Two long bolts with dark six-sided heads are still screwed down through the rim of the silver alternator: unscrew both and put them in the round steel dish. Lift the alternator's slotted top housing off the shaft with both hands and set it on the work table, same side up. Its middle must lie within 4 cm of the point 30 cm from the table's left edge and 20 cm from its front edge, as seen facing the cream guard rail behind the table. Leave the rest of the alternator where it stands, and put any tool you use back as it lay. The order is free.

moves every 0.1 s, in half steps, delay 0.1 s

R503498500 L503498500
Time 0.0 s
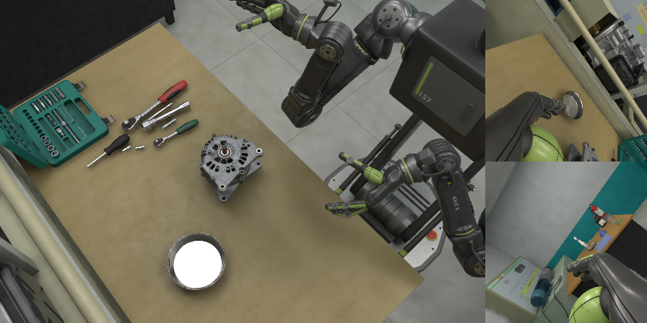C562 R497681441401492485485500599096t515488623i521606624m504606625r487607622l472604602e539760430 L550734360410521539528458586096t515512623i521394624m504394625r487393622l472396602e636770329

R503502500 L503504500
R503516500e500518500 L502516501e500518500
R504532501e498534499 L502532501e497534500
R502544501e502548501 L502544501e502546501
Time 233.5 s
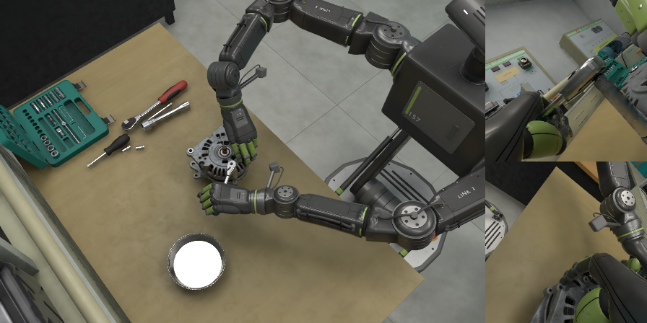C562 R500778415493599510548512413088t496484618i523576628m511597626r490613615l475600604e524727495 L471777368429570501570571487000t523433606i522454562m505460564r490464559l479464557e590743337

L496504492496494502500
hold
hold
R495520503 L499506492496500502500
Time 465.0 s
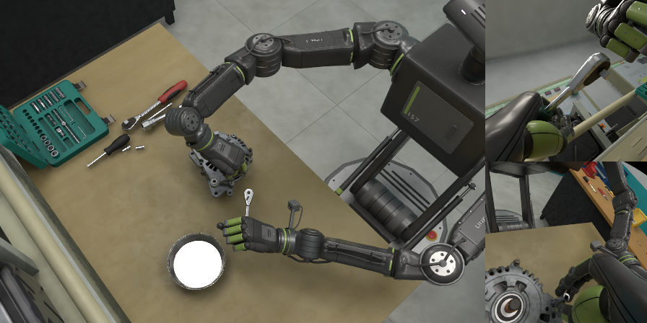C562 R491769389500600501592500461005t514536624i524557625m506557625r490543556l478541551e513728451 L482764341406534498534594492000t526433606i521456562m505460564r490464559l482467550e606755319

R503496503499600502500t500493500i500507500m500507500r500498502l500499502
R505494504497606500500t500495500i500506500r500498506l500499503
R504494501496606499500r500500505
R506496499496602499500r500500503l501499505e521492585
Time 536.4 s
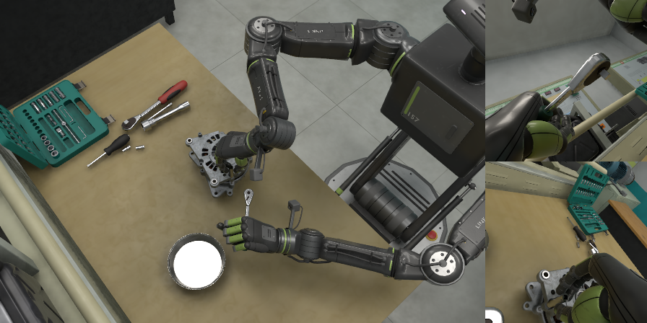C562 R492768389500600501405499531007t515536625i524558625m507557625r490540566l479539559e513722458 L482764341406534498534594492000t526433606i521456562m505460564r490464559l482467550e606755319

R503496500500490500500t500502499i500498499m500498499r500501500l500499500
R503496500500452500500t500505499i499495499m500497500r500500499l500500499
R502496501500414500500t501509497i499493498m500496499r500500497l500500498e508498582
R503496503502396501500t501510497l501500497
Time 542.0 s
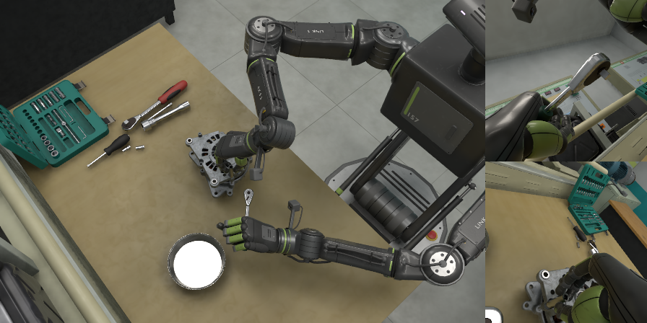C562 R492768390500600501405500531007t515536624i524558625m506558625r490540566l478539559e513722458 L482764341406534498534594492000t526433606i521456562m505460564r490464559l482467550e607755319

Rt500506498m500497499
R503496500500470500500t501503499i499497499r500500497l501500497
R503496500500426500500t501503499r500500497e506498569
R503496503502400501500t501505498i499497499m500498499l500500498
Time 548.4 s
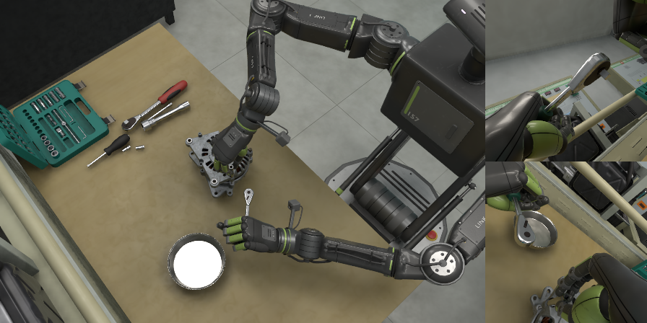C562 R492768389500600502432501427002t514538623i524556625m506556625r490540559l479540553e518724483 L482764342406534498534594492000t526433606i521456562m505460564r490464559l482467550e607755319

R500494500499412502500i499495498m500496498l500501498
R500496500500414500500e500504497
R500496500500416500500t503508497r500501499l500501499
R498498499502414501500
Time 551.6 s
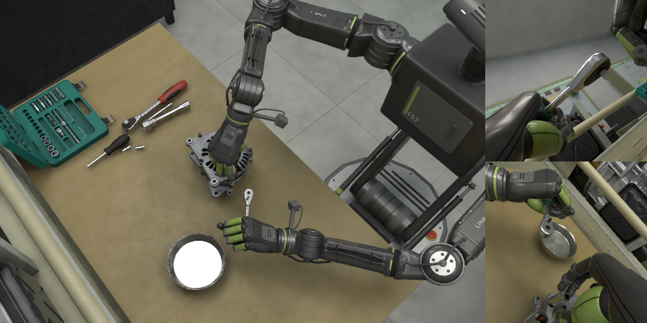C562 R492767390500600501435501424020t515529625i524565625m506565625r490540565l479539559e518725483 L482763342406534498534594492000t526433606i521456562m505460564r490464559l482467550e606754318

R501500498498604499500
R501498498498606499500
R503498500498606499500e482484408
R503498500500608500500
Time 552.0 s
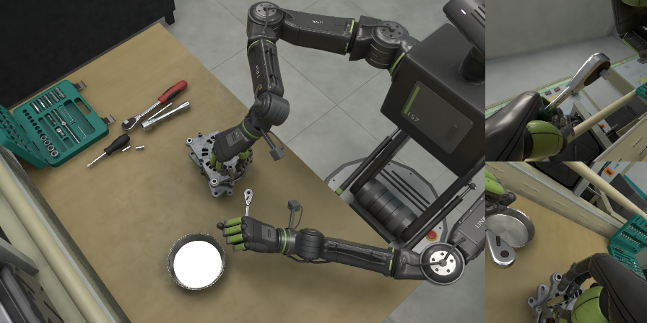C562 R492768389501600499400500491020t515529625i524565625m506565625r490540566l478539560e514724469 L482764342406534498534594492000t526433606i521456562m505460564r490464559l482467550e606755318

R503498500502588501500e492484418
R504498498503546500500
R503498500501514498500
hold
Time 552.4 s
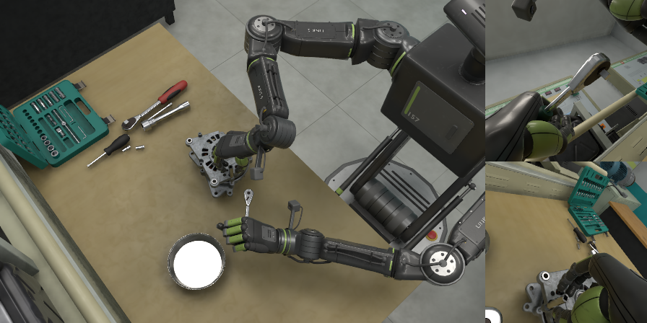C562 R491768389499600500405499531020t515529625i524565625m506565625r490540566l478539560e513721458 L482764341406534498534594492000t526433606i521456562m505460564r490464559l482467550e606754319

hold
hold
Rt500506499i500497500m500496500
hold
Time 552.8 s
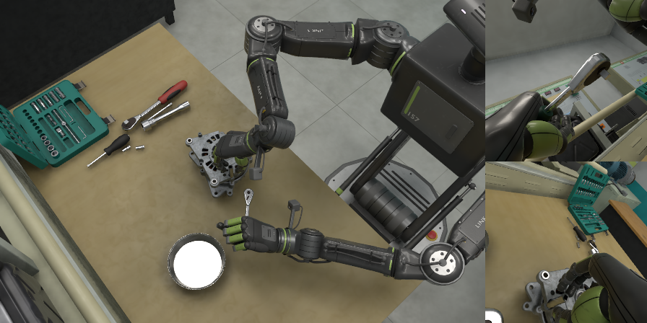C562 R491768389500600500405500531018t515530625i524564625m506564625r490540566l478539560e513722458 L482764342406534498534594492000t526433606i521456562m505460564r490464559l482467550e606754319

Rt500505500i500497500m500495500
Rt500503500i500496500m500495500
Rt500503500
Rt500502500i500496500
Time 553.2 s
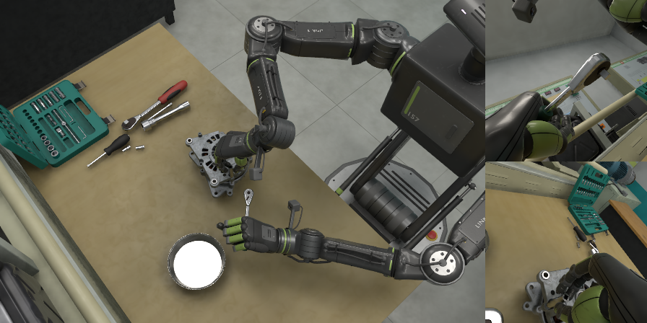C562 R491768389500600500405500531007t515536624i524559625m506558625r490540566l478539560e513722458 L482764342406534498534594492000t526433606i521456562m505460564r490464559l482467550e606754319

Ri500501500
Rt500505498i499498499m500497499r500500499l501500499
Rt501509497i499497499m500496498r500500497l501500497
hold
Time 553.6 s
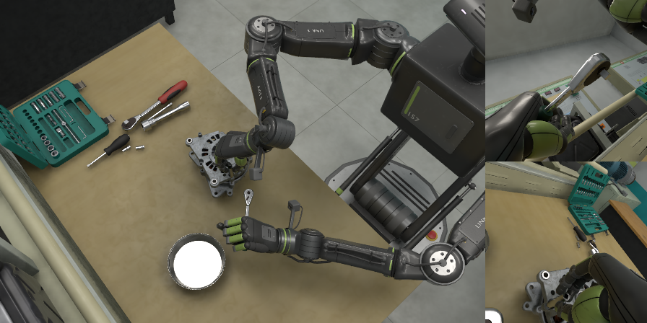C562 R491768389500600500405500531004t515539624i523559625m506556625r490540565l479539559e513722458 L482764341406534498534594492000t526433606i521456562m505460564r490464559l482467550e606754319

R503496500500496500500i500496499m500496498r500500497l501500497
R503496500502460501500r500500497l501500497
R504496501502420501500t500507498
R503496503502398501500t500508498i499495499r500500497l500500498e512506595
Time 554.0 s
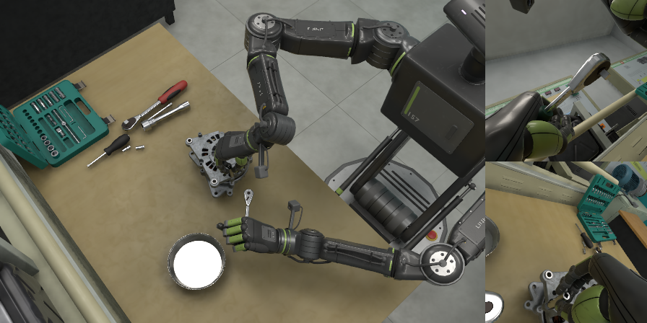C562 R492768389500600501400500503003t516539624i524558625m506555624r490540561l479539555e514722465 L482764341406534498534594492000t526433606i521456562m505460564r490464559l482467550e606754319

R503496503502392501500t499508497r500501497l500500498
R502496501499394502500t499509497i498494498m500497499l500500498
R503496500499396502500m500496499r500501498l500501498
R502494501499404502500
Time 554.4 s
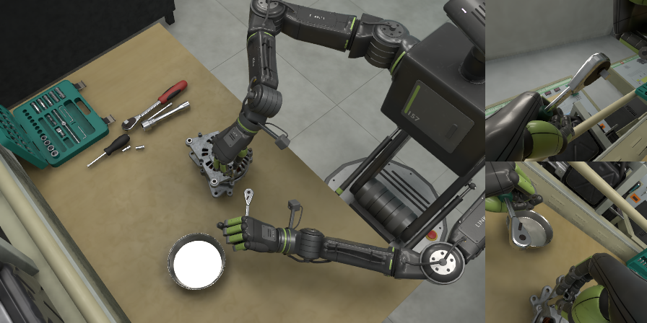C562 R492768390500600501427501431002t515539624i523558625m506555625r490541558l479540553e518724482 L482764342406534498534594492000t526433606i521456562m505460564r490464559l482467550e606754319

R500496500499410502500
R500496500500414500500r500501499l500501499
R500496500502416501500e494504488 Le497500500
R501496498500414503500t501508498i500496499l500501499
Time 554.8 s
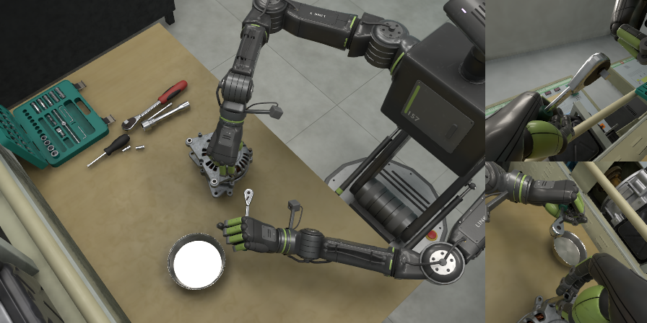C562 R492768390500600501484501401002t515539624i523558625m506555625r490541557l478541551e518726483 L482764342406534498534594492000t526433606i521456562m505460564r490464559l482467550e606754319

R500498500502408501500t501507498r499501499e484520450
R500500500503400500500t500507498
R501500498503394500500t500505498i499497499m500498499
R503500497500392500500t499503499i499498499r500501501l500500501
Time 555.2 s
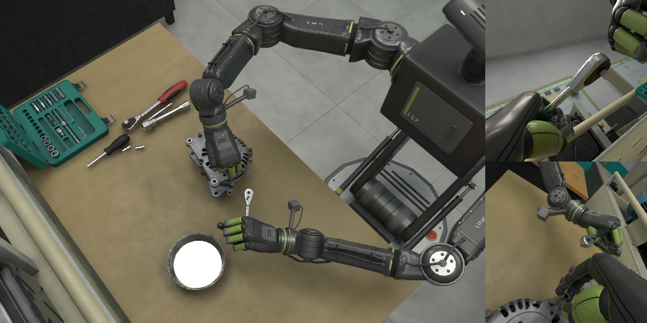C562 R491767389500600501553501415002t516539624i524558625m506555625r490542556l478541551e514729470 L482764342406534498534594492000t526433606i521456562m505460564r490464559l482467550e606755318

R503500500502392501500t499502499i499499499m500499499r500500502l501500502e487488386
R503498500503394503500t500503499r500499503l501499502
R503498500503428503500t500506498i500498499m500498499r500499502
R504498501503470500500t501510497i499495499m500496499r500501500
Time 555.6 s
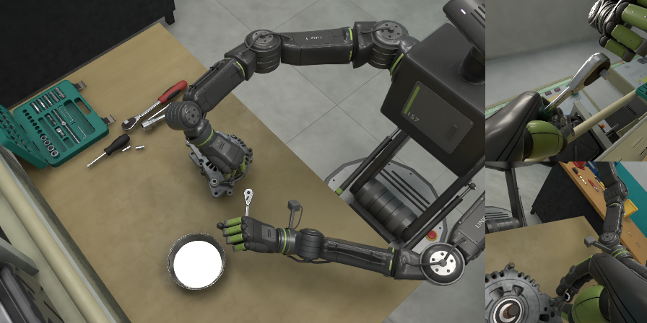C562 R491767389500600500595500469003t515538624i524558625m506556625r490542559l479541553e513727449 L482764341406534498534594492000t526433606i521456562m505460564r490464559l482467550e606754318

Rr500501498l500501499
Rm499495498
Rt501508498l500501498
Rt501506498i499497499m500496498r500501499
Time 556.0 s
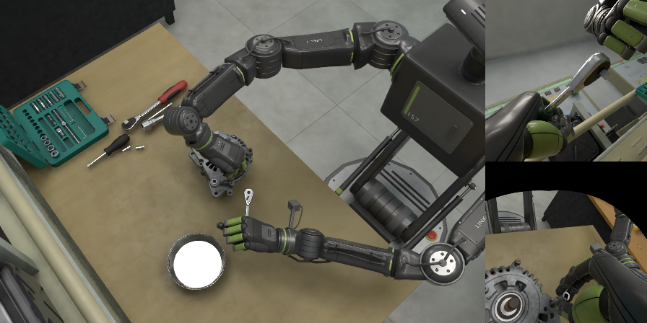C562 R491767389501600500596500472002t515539624i523557625m506555625r490542557l478542552e513727447 L482764342406534498534594492000t526433606i521456562m505460564r490464559l482467550e606754318

Rt501505498m500497499
Rt500504498i500498499m500498499
R503498500500504500500t500502500i500499500m500499500r500499500
R503496500500510500500t499500500i500501500m500501500
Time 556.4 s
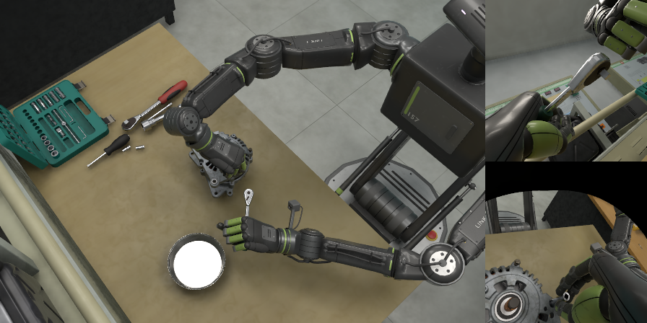C562 R491767389501600500596500471003t515538624i524558625m506555625r490543556l478542551e513727448 L482764341406534498534594492000t526433606i521456562m505460564r490464559l482467550e606754318

R503496500499540502500t500498500i500503500m500503500
R504498501499578502500t500496500i500505500m500505500e498506588
R503498503499602502500t500492500i500508500m500508500r500499504l501498502
R505496504497606500500i500505500l501498505
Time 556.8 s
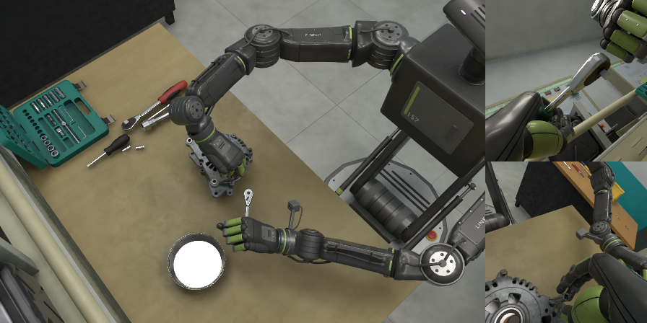C562 R491768389499600502571502429013t515534624i524563625m506560625r490542557l478541551e513728463 L482764342406534498534594492000t526433606i521456562m505460564r490464559l482467550e606754319

R504494501496604499500i500501500r500497504l500499504
R506494499496602499500r500499505l500499502e519492585
R507496498497598500500l500500502
R507496498497592500500r500501503
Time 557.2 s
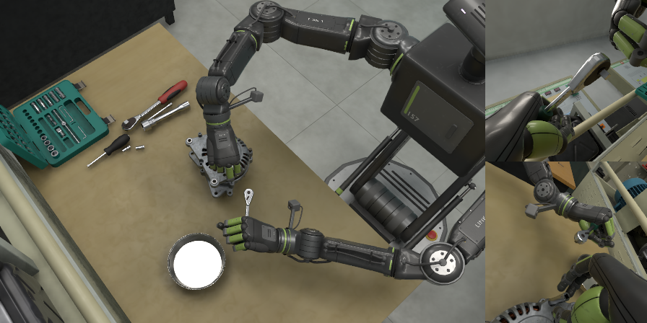C562 R491768390500600502503502400020t515529624i524564625m506564625r490540564l478539556e517727481 L482764342406534498534594492000t526433606i521456562m505460564r490464559l482467550e606754318

R506496499496588499500r500500502l500500502
R506496499496588499500r500500502l500500502
R504496498497588500500
R504498498498594499500l501500502
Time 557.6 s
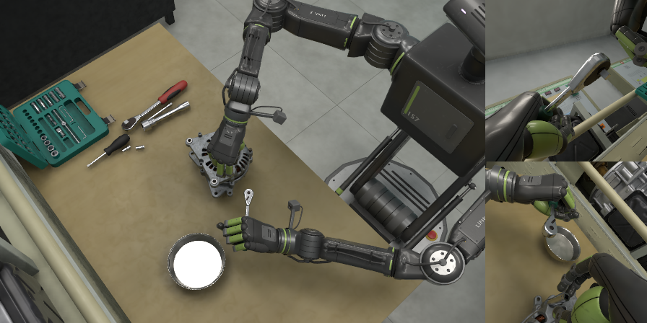C562 R492768390500600501441501419020t515529624i524564625m506564625r490540566l478540558e519725484 L482764342406534498534594492000t526433606i521456562m505460564r490464559l482467550e606754319

R503496497498602499500
R501496498500606500500
R501498498500606500500
R501500498500608500500e483484404
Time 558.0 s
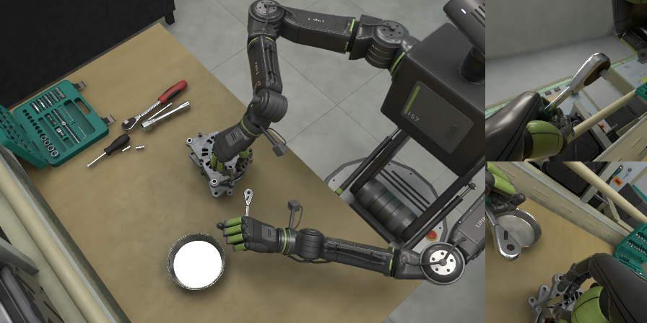C562 R492767389500600500402500482020t515529624i524564625m506564625r490540566l479539559e515724471 L482764341406534498534594492000t526433606i521456562m505460564r490464559l482467550e606754319

R503500500501602498500
R503496500501568498500e496484432
hold
hold
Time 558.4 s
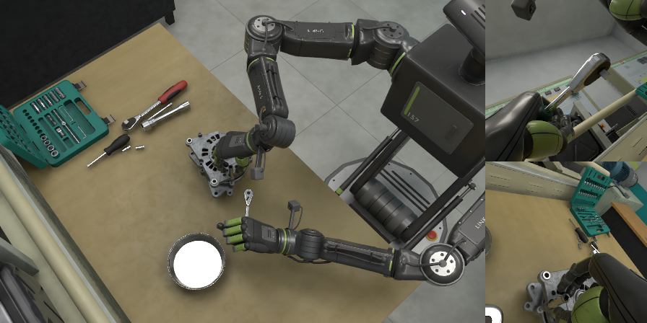C562 R491767389500600500405500531020t515529624i524564625m506564625r490540566l479539559e513721458 L482764341406534498534594492000t526433606i521456562m505460564r490464559l482467550e606754318

hold
Rt500504500i500496500m500496500
Rt500505500
Ri500495500m500496500
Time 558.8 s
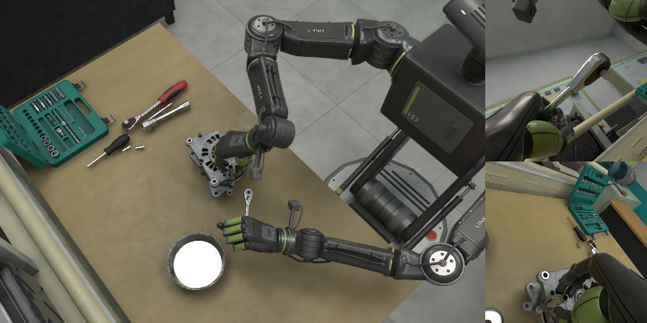C562 R491768389500600500405500531014t515532624i524561625m506562625r490540566l479539559e513721458 L482764342406534498534594492000t526433606i521456562m505460564r490464559l482467550e606754318

Rt500504500i500495500m500495500
Rt500502500i500498500m500498500
Rt500504499i500498499m500498499r500500499l500500499
Rt500502500i500499500m500498500l500499500
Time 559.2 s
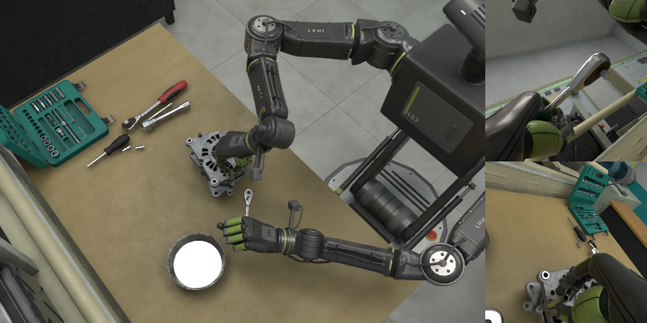C562 R491768389500600501405500531007t515536624i524558625m506558625r490540566l479539559e513721458 L482764342406534498534594492000t526433606i521456562m505460564r490464559l482467550e606754318

Rt500503499i500498500m500499500
Rt501506498i499496499m500497499r500500498l500500498
Rt500503499i499498499m500499499r500500497
R503498500500496500500t500504499i499497499m500498499r500500497l501500497
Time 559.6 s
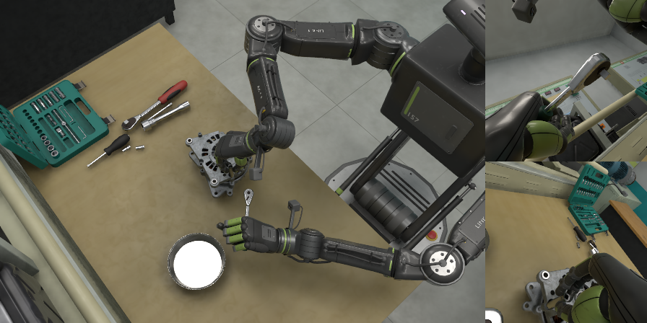C562 R491768389500600501405500531004t515538624i523557625m506556625r490540564l479539558e513721458 L482764341406534498534594492000t526433606i521456562m505460564r490464559l482467550e606754318

R504496501500462500500t500505499i500496499r500500497l501501498
R504496501502420501500t501506498m500497499r500500497l501501498
R503496503500398503500t501507498r500500497l500500498
R503496503500392503500i499495498r500500497l500500498e518510592
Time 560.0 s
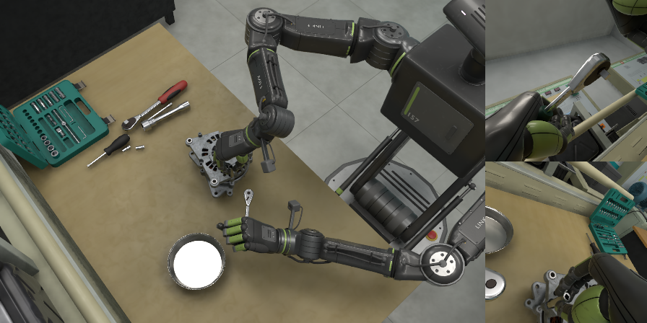C562 R492768389500600501401500483003t516538624i524556625m506556624r490540560l479540555e515723470 L482764342406534498534594492000t526433606i521456562m505460564r490464559l482467550e606754318

R503496503502394501500t500508497i498494498m500497499l500500498
R503496500502396501500r500501498l500501498
R501498498500404500500t500509497i498495498m500496498l500501498
R500496500499410502500r499501498
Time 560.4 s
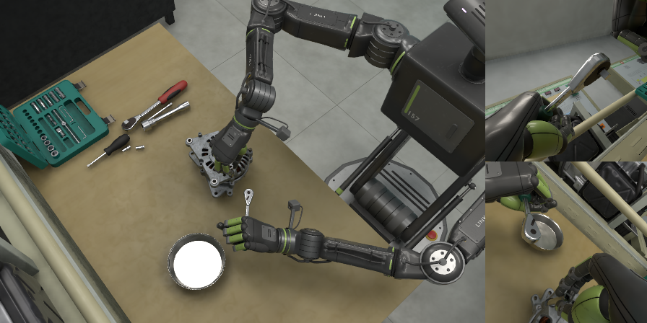C562 R492768389500600502440502420002t515539623i524556625m506556625r491541558l479541552e518725483 L482764342406534498534594492000t526433606i521456562m505460564r490464559l482467550e606754319

R500498500499414502500
R500498500500416500500
R500498500500414500500t502509497r500502499l500501499
R500498500500408500500
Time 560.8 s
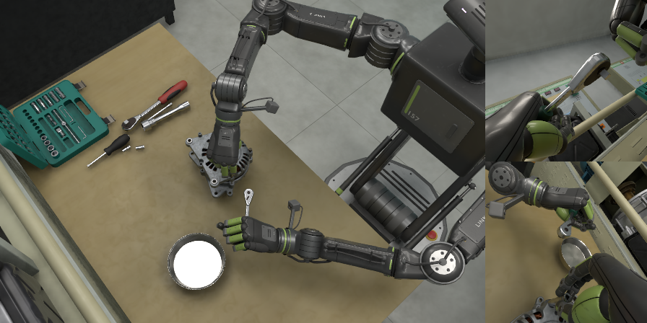C562 R492768390500600501500501400002t515538623i523556625m506556624r490541556l478541551e518727482 L482764342406534498534594492000t526433606i521456562m505460564r490464559l482467550e606754319

R500498500502400501500
R501498498502394501500
R501500498502392501500
R503500500504392501500e488490382
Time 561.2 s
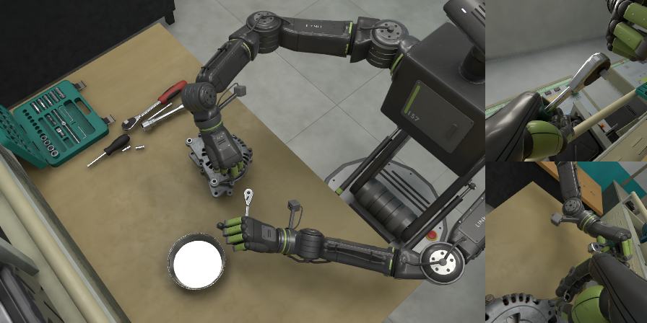C562 R491767389500600500569500428002t516538623i523556625m506556624r490543556l478542551e514729464 L482764341406534498534594492000t526433606i521456562m505460564r490464559l482467550e606754319

R503498500504394501500
R503498500502428501500
R504498501502470501500
hold
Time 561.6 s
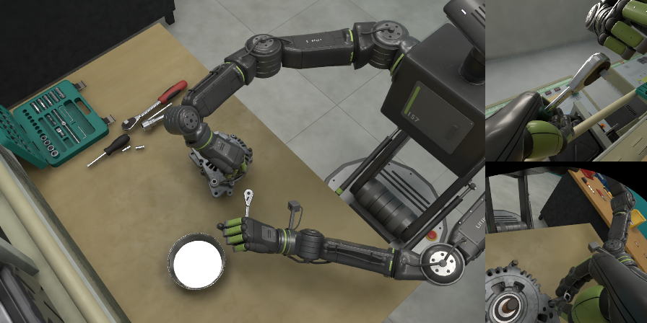C562 R491767389501600499596499472002t516538623i523556625m506555624r490543556l478542551e513727448 L482764341406534498534594492000t526433606i521456562m505460564r490464559l482467550e606754319

Rt501507498i500496499m500497499
Rt501505498i500497499m500498499
Rt501505499
R503498500502504501500t500502500i499499500m500499500
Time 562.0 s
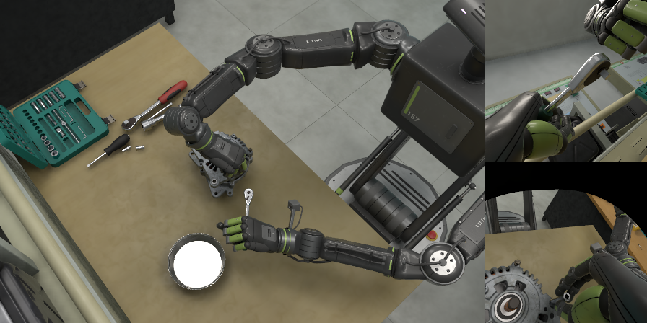C562 R491767389500600500596500472003t516538624i524556625m506556624r490543556l478542551e513727448 L482764342406534498534594492000t526433606i521456562m505460564r490464559l482467550e606754319

R503496500502510501500t500499500i499501500m500501500
R502496501500542500500t500498500i500503500m500503500
R502498501497578500500t500496500i500505500m500505500e497506586
R503496503497600500500t500493500i500507500m500507500r500500503l500499503
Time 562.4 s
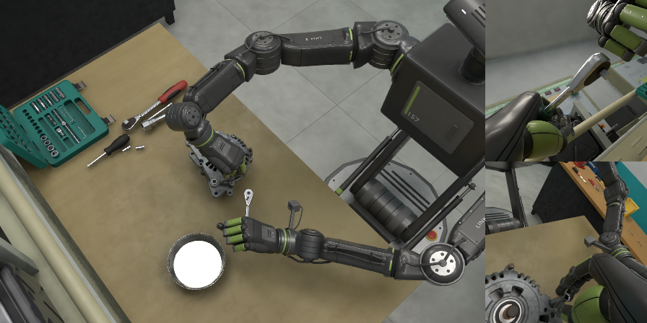C562 R491767389500600501583501445008t516536624i524559625m506559624r490543556l478542551e513728457 L482764341406534498534594492000t526433606i521456562m505460564r490464559l482467550e606754319

R506494502497606500500i500505500m500505501r500499504
R506496499497606500500r500498507l501498506
R506494499496604499500l500499504e519490585
R506496499496598499500m500501500r500500503l500500503
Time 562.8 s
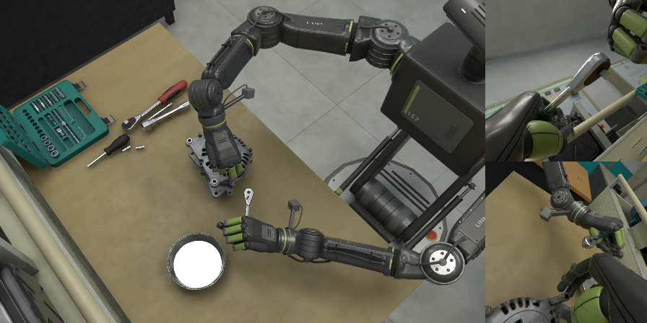C562 R491767390500600502520502402019t515530624i524564625m506564625r490541563l478540556e516728478 L482764342406534498534594492000t526433606i521456562m505460564r490464559l482467550e606754319

R507494498494590501500r500500502l500500502
R507496498497588500500r500500502
R506496499498588499500
R504496498498588499500r500499501l501500501
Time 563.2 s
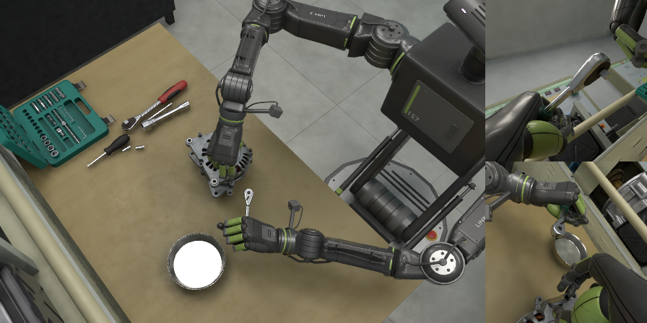C562 R492767390500600501456501410020t515530624i524564625m506564625r490541565l478540558e519725485 L482764342406534498534594492000t526433606i521456562m505460564r490464559l482467550e606754319

R504498498498594499500r500499501
R504498498497602500500
R503496497497606500500l500499501
R501496498500606500500
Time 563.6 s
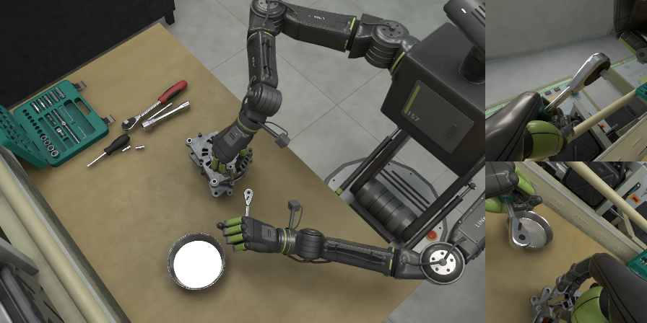C562 R492767390500600500407500463020t515530624i524564625m506564625r490540566l479539559e516724476 L482764342406534498534594492000t526433606i521456562m505460564r490464559l482467550e606754319

R501498498501606498500e483484404
R503500500501602498500
R503498500500568500500e496486432
R504498501503528500500
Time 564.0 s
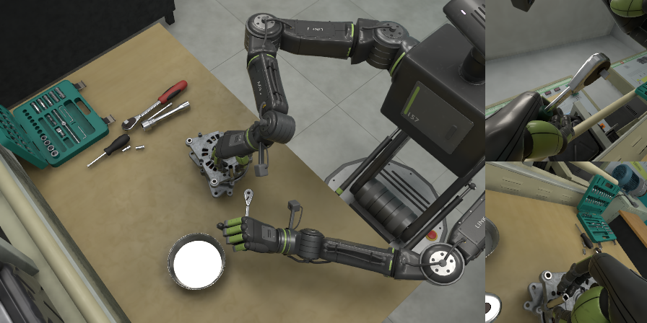C562 R491768389500600500404500529020t515530624i524564625m506564625r490540566l479539560e513722459 L482764341406534498534594492000t526433606i521456562m505460564r490464559l482467550e606754318

R503496503503506500500
hold
hold
hold
Rt500504500i500496500m500495500
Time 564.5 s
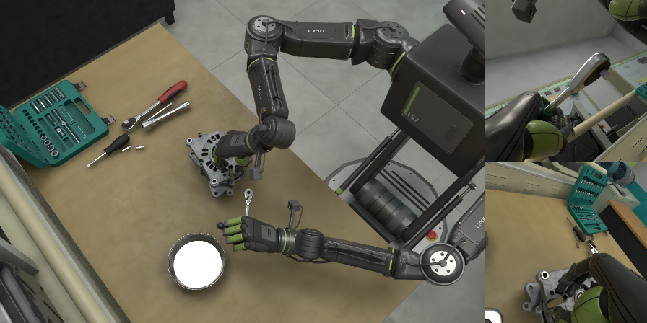C562 R492767389500600501405500531020t515530624i524564625m506564625r490540566l479539560e513721458 L482764342406534498534594492000t526433606i521456562m505460564r490464559l482467550e606754318

hold
Ri500496500m500495500
Rt499503500i500495500m500495500
Rt499503500
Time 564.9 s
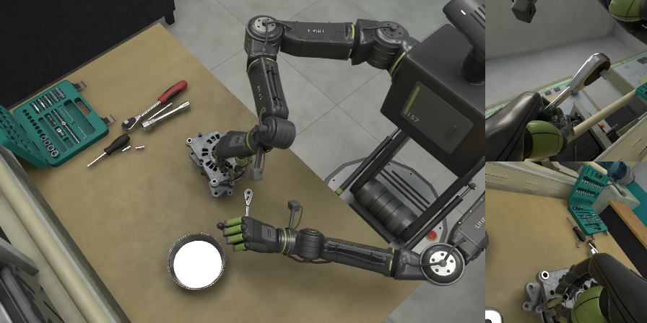C562 R492767389500600501405500531010t515534624i524559625m506558625r490540566l479539560e513721458 L482764342406534498534594492000t526433606i521456562m505460564r490464559l482467550e606754318

Rm500498500
Rt500501500m500499500
Rt501504499i499497499m500497499r500501499l500501498
Rm500498499r500500497l501500497
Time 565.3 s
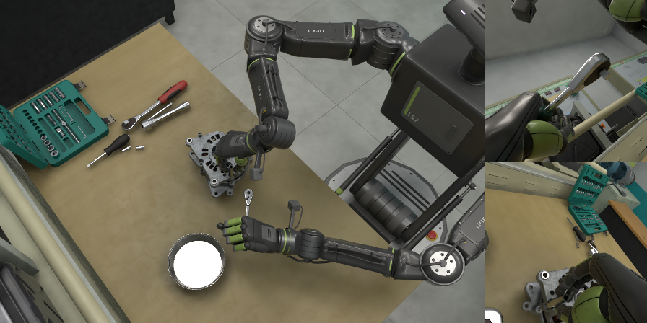C562 R492767389500600501405500531006t515535624i524557625m506556625r490540566l478539559e513721458 L482764341406534498534594492000t526433606i521456562m505460564r490464559l482467550e606755318

Rm500498499l501500497
R503498500500480500500t501505499i500497499m500498499r500500497l501500497
R503496500500438500500t501506498i500496499m500497499r500500497
R503496503500406500500r500500497l500500498
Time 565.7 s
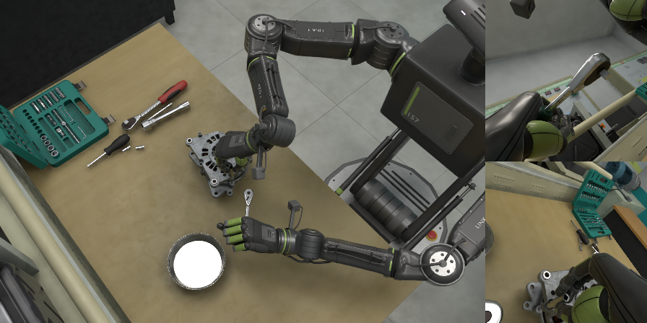C562 R492768389500600501401500512004t515537624i524556625m506555625r490540562l479539556e514722463 L482764341406534498534594492000t526433606i521456562m505460564r490464559l482467550e606755318

R503496503502394501500t500507498i499496499r500500497l500500498e515508595
R504496501500394503500t500507498i499495499m500497499l500501498
R503496500500396503500t501509497i498495498m500496498r500501498l500501498
R503496500500400500500t501508498r500501498l500501498
